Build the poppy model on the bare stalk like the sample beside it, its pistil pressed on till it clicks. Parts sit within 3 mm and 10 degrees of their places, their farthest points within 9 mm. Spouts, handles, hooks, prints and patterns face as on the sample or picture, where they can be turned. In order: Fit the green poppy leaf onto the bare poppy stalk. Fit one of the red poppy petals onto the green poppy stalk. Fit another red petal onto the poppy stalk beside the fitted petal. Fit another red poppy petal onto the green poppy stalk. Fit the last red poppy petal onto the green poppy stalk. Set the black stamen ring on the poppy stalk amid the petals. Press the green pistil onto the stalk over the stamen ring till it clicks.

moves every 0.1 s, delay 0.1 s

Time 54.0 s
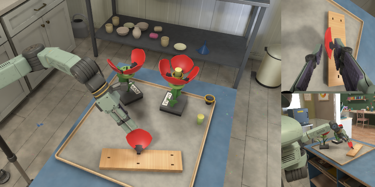C544 R492671390559575470495465406026e393653467

R500500500
hold
hold
R500499500
hold
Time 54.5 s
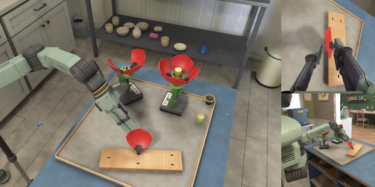C544 R492671390559575470495466406026e393653467

hold
hold
R509510497
R516520494
R519526492
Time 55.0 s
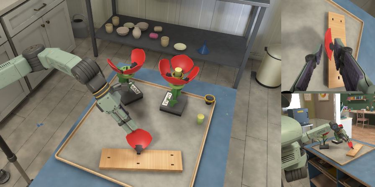C544 R495674389559575470495466406026e394655465

R516522493
R511514495
R506508497
hold
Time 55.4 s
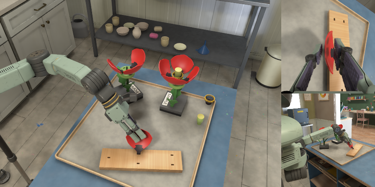C544 R500681387559575470495466406026e397658462

hold
hold
R500500500500500500482
hold
hold
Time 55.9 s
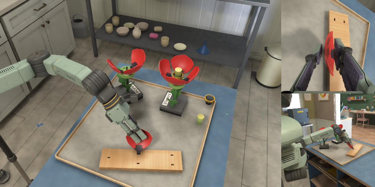C544 R500681387559575470495466406021e397658462

hold
hold
hold
hold
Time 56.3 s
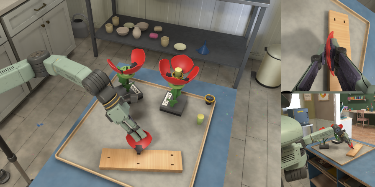C544 R500681387559575470495466406008e397658462

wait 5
R500499500500499500500
R500496500500498501500
R500494500500501500500
R500492500500503498500
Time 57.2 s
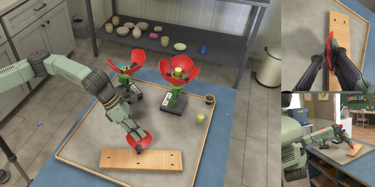C544 R500680387559575471497466406008e398657462

R500488501500502499500
R500485500500499500500
R500489500
R499496500
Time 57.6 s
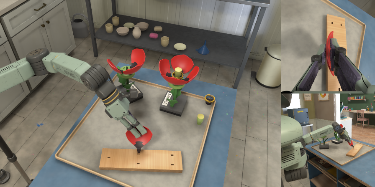C544 R500675387559575470495466406008e398655462

hold
hold
R500485503502498500500
R499469506503495500500
R497456511504491500500
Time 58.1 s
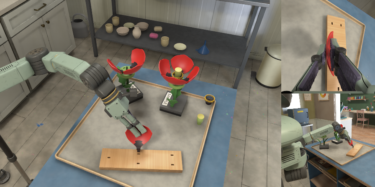C544 R500671388560575472497467406008e398650461

R496453515503489501500
R496450519500490501500
R495449522498492501500
R494449526497492501500
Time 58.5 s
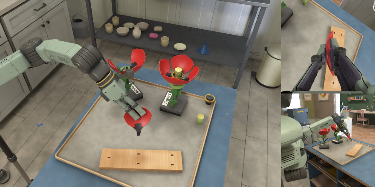C544 R499654393562576482509470405008e397640459

R493451528497492501500
R492454533498491501500
R490459538498491501500
R489467546499491501500
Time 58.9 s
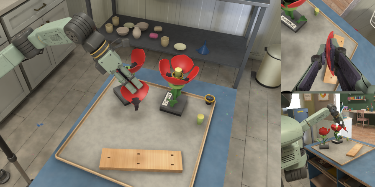C544 R495632407563577487522466408008e391628460

R488478550499491501500
R487487555499490501500
R485495556499490501500
R486499556500490501500
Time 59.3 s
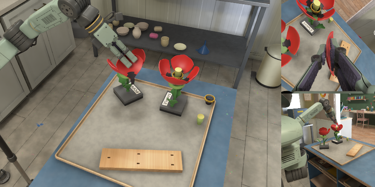C544 R491624425563577493533465412008e385625465

R486502555500490501500
R486505556500490501500
R486509555499491501500
R486516553499491501500e482514517
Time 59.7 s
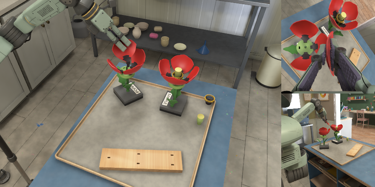C544 R484624451563578502546465419008e373627474

R487523550498491501500
R489531544494495501500
R492536536489500501500
R497538522488502500500
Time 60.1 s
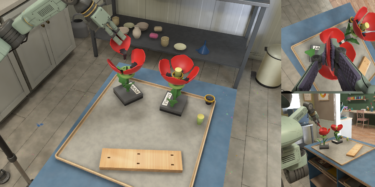C544 R479635471561579502554460426008e367637481

R501536509489503500500
R502523500494502500500
R500508500
hold
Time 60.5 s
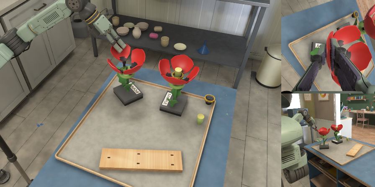C544 R480646475561579491552451430008e365646484

hold
R500503500501500501500
R499506501502500502500
R499505501
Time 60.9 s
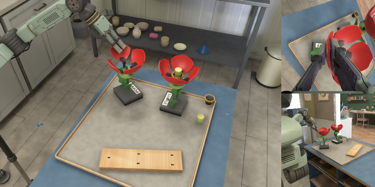C544 R479647475561579491552452429008e365646484

R500503501
R499502502
R498502504
R500501504501500500500
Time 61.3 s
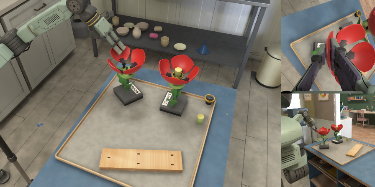C544 R479648475560580492553454429008e365646484

R504500502503500500500
R503498496507500499500
R499498492512500497500
R496497489515500496500
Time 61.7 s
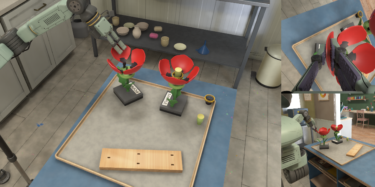C544 R479648475560580497552458426008e364644484

R497498488516500497500
R500501490511499500500
R501504493506499503500
R501507497502501501500
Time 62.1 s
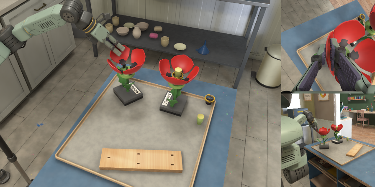C544 R479648472563576512551470420008e362642485

R500509499501502498500
R499507501499501499500
R500506500497499501500
R501504500
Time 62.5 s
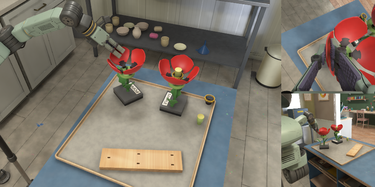C544 R478650471563576513551471419009e361643485

R500503500499501499500
hold
hold
hold
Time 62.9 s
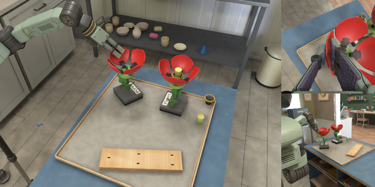C544 R478650472564576512551470419009e361644486

R501501499500500500517
R500500500
hold
hold
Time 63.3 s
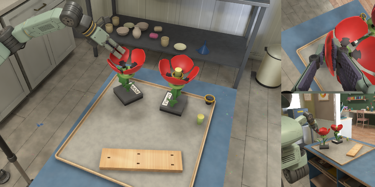C544 R478650471564576512551470419022e361644486

hold
hold
R492490498500500501500
R485481496501501502531
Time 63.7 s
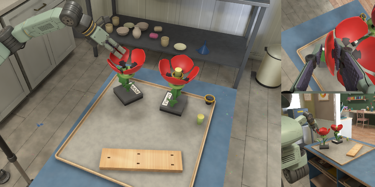C544 R478650472564576512551470419026e360644486

R482477495505504504500
R483479495508508506500
R485482496507511507500
R487483496504512507500
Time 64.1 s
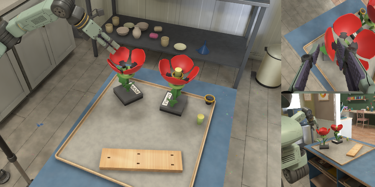C544 R471641470560579513546479414042e358637485

R491484496500513506500
R495486495497513506500
R498492496497509504500
R499497498
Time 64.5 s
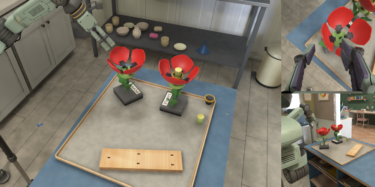C544 R467635468555584502531482407057e360634483

hold
hold
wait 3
R500501501
hold
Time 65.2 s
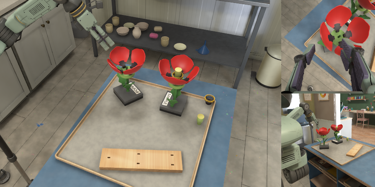C544 R467634468555584502530482406057e360633483

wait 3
B500501500
B500503499
B499505498
B499507497
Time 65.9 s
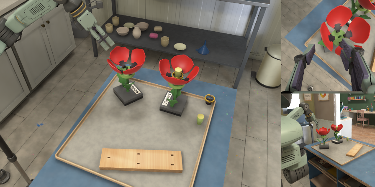C544 R467635468555584501530482406057e361633484

B499508496
B499510495
R501500500 B498512495
B498515494
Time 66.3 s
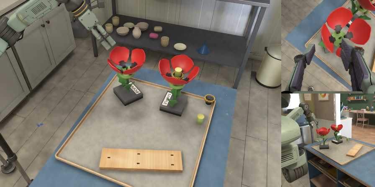C544 R469635469555584501529482406057e362633486

B498516493
B498518492
B498519491
B498521490
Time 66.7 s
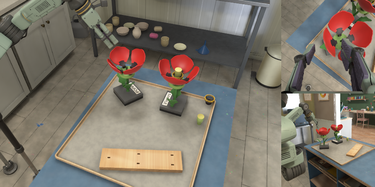C544 R471635472555584500527482405057e365633490

B498523490
B497525489
B497527488
B497528488
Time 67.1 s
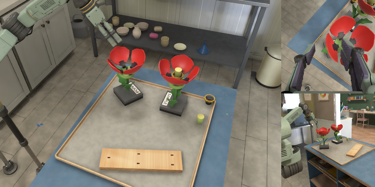C544 R475635476554584498524482405057e370633499

B497530487
B496531486
B496533485
B496534485
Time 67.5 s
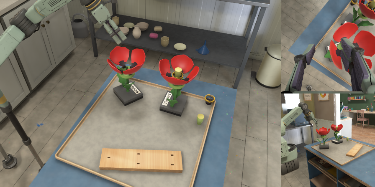C544 R480635480554584496521482404057e375633505

B496536484
B496537484
B496538484
B496540483
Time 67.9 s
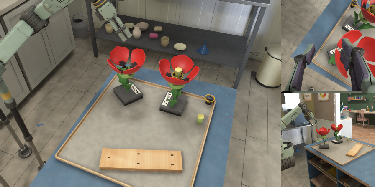C544 R486635485554584494517482403057e382633515

B496540482
B495542481
B495543481
B495543481
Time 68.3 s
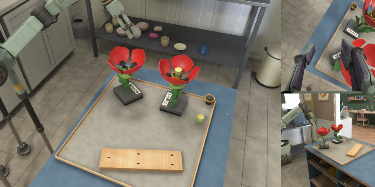C544 R494635491554584491511482402057e393633528

B496545480
B496545480
B495546480
B495547479
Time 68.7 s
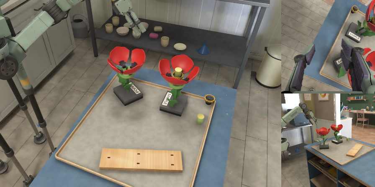C544 R503635496553584488505482402057e404633539

B495548479
B495548479
B495548479
B495549478
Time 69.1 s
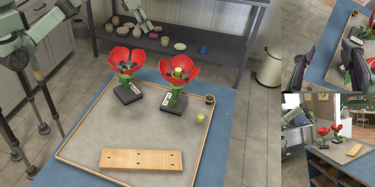C544 R512635502552584485500482402057e417633550

B495549478
B495549479
B495550478
B495550478
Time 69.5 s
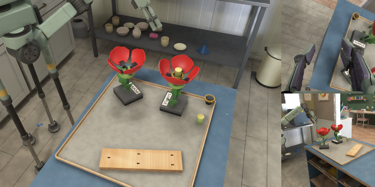C544 R521635506551584482494482402057e426633558

B495548479
B494550478
B495549478
B495549478
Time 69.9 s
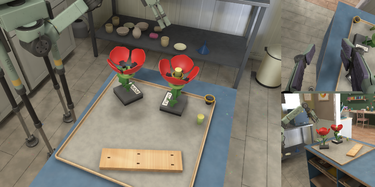C544 R532635511550584478487482402057e444633571

B495548479
B495548479
B495547479
B495548479
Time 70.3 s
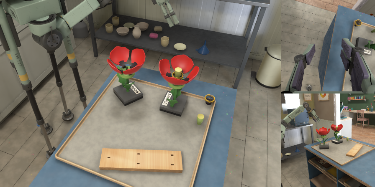C544 R541635514549584475482482403057e454633578

B495547479
B495545480
B495545480
B495544481
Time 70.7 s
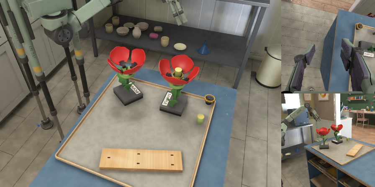C544 R551635517547584472476482405057e468633586

B496544481
B496542482
B496541482
B495540482
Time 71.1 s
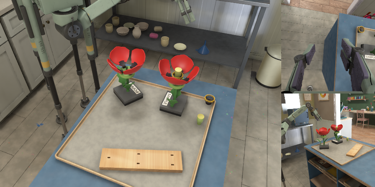C544 R561635519545584470471482406057e482633592

B495539483
B496538483
B496537483
B496535484
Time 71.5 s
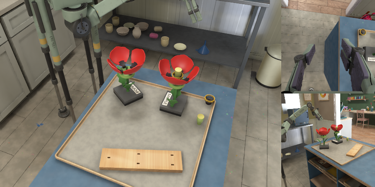C544 R570634520544584468466482408057e495633598

B496534485
B497533486
B497531487
B497530487
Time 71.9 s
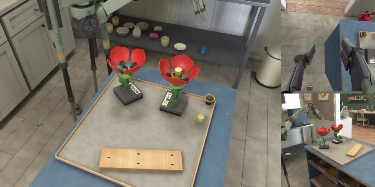C544 R578635521542584466462482409057e508633603

B497528488
B497527488
B497524489
B497522490
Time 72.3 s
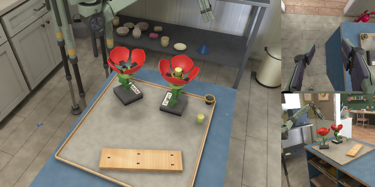C544 R585635522541584464459482411057e517633606

B497521491
B498519492
B498517492
B498515493
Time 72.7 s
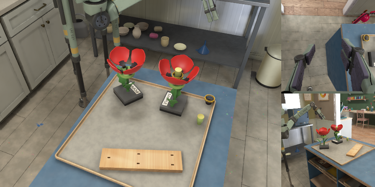C544 R589635522540584463457482412057e522633607

B498514494
B499512495
B499510495
B499508496
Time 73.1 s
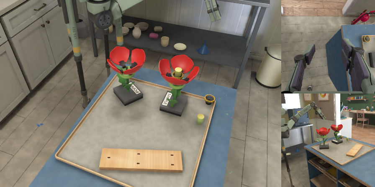C544 R592635522540584462455482413057e527633608

B499506497
B500504499
B500503499
hold
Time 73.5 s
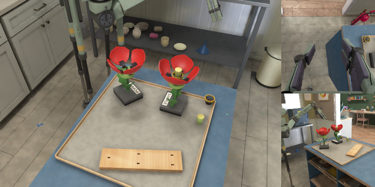C544 R593635522539584462454482413057e529633609

B501503497
B502506494
B502511490
B503515486
